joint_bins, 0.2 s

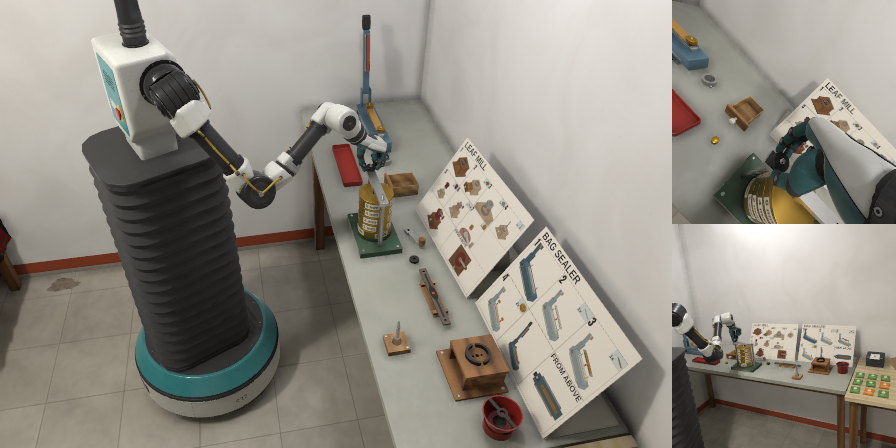R joints 20 21 105 14 -88 14, 520 -349 220, 0 0 -100, 98 -18 0, 23, tips 15 27 124, 24 65 125, 6 65 126, -10 40 64, -21 39 58. Torso joints 429. Base. Camera -392 -1488 1215, 43 63 -65, 82 -57 0

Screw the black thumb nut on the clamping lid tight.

138 100 112 59 115 184 21 128 128 128 128 127 128 128 127 128 128 128 127 128 129 127 128 128 128 128
